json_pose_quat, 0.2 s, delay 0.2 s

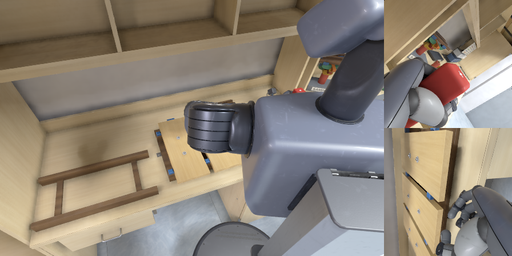R 242 12 854, 32 94 12, 72 -16 -68, 10, tips 18 29 106, 18 65 108, 6 43 74, -10 40 66, -22 39 59. L 531 -203 1008, -15 -99 2, -99 15 -3, 0, tips 20 -41 119, 22 -58 123, 4 -54 121, -12 -58 121, -28 -71 109. Base. Camera -271 243 1624, 69 5 -72, 8 -100 1
{"right": {"position": [0.242, 0.012, 0.854], "rotation": [0.628, -0.644, -0.160, -0.407], "gripper": 0.010, "thumb": [0.018, 0.029, 0.106], "index": [0.018, 0.065, 0.108], "middle": [0.006, 0.043, 0.074], "ring": [-0.010, 0.040, 0.066], "little": [-0.022, 0.039, 0.059]}, "left": {"position": [0.531, -0.203, 1.008], "rotation": [0.535, 0.449, -0.539, 0.470], "gripper": 0.000, "thumb": [0.020, -0.041, 0.119], "index": [0.022, -0.058, 0.123], "middle": [0.004, -0.054, 0.121], "ring": [-0.012, -0.058, 0.121], "little": [-0.028, -0.071, 0.109]}, "base": [0.000, 0.000, 0.000]}

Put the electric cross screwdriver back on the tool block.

{"right": {"position": [0.242, 0.012, 0.855], "thumb": [0.017, 0.029, 0.106], "little": [-0.021, 0.039, 0.059]}, "left": {"position": [0.530, -0.203, 0.997], "rotation": [0.534, 0.450, -0.541, 0.469], "thumb": [0.022, -0.063, 0.108], "index": [0.020, -0.044, 0.118], "little": [-0.027, -0.068, 0.109]}}
